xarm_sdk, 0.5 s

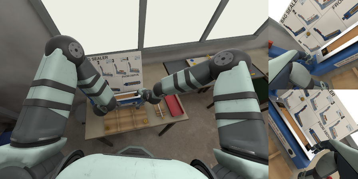R 464 -17 126, 0 1 -100, 90 43 1, 62, tips 12 2 105, 20 77 106, 6 77 106, -8 34 55. L 394 215 125, 0 1 -100, -81 -59 -1, 61, tips 12 -3 105, 20 -76 105, 6 -76 105, -8 -34 55. Base. Head 4 57. Camera 125 5 756, 54 4 -84, 7 -100 0
right.set_servo_cartesian([463.6, -17.1, 126.3, 179.6, -0.6, 115.3])
right.set_gripper_position(655)
right.move_thumb(12.1, 2.1, 104.8)
right.move_index(20.4, 76.9, 105.7)
right.move_middle(5.6, 76.9, 105.8)
right.move_ring(-8.2, 33.8, 55.2)
left.set_servo_cartesian([393.8, 214.6, 125.5, -179.6, 0.3, -54.1])
left.set_gripper_position(644)
left.move_thumb(12.2, -2.6, 104.5)
left.move_index(19.8, -76.2, 105.4)
left.move_middle(5.8, -76.3, 105.2)
left.move_ring(-8.4, -33.6, 55.3)
base.move(0.0, 0.0, 0.0)
head.move(4.0, 56.9)

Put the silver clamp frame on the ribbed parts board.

right.set_servo_cartesian([514.4, -1.8, 124.7, 179.3, -0.6, 106.0])
right.set_gripper_position(726)
right.move_thumb(13.1, -1.6, 104.7)
right.move_index(19.4, 79.8, 105.7)
right.move_middle(5.6, 79.8, 105.8)
right.move_ring(-8.2, 33.6, 55.1)
left.set_servo_cartesian([450.9, 230.8, 124.1, -179.2, 0.1, -72.6])
left.set_gripper_position(732)
left.move_thumb(12.2, 1.7, 104.5)
left.move_index(19.8, -80.4, 105.4)
left.move_middle(5.6, -80.4, 105.2)
left.move_ring(-8.6, -33.6, 55.0)
